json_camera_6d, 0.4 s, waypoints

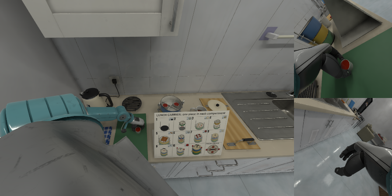R 711 600 263, 0 71 70, 97 -17 17, 38, tips 15 20 124, 24 73 125, 7 73 125. L -63 225 747, -10 73 68, -95 14 -29, 22, tips 15 -20 124, 15 -71 126, 7 -44 68. Base. Head 46 45. Camera 722, 0 -71 -70
{"right": {"position": [0.711, 0.600, 0.263], "rotation": [-0.241, -0.682, 0.690, 0.970, -0.167, 0.174], "gripper": 0.038, "thumb": [0.015, 0.020, 0.124], "index": [0.024, 0.073, 0.125], "middle": [0.007, 0.073, 0.125]}, "left": {"position": [-0.063, 0.225, 0.747], "rotation": [0.305, 0.673, -0.674, -0.948, 0.142, -0.286], "gripper": 0.022, "thumb": [0.015, -0.020, 0.124], "index": [0.015, -0.071, 0.126], "middle": [0.007, -0.044, 0.068]}, "base": [0.000, 0.000, 0.000], "head": [0.798, 0.782]}

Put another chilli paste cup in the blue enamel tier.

{"right": {"position": [0.711, 0.600, 0.263], "rotation": [-0.242, -0.682, 0.690, 0.970, -0.167, 0.174], "gripper": 0.038, "thumb": [0.015, 0.020, 0.125], "index": [0.024, 0.073, 0.126], "middle": [0.007, 0.073, 0.125]}, "left": {"position": [-0.051, 0.176, 0.725], "rotation": [0.305, 0.673, -0.674, -0.948, 0.142, -0.286], "gripper": 0.007, "thumb": [0.015, -0.026, 0.124], "index": [0.016, -0.065, 0.125], "middle": [0.007, -0.044, 0.067]}, "base": [0.000, 0.000, 0.000], "head": [0.797, 0.782]}
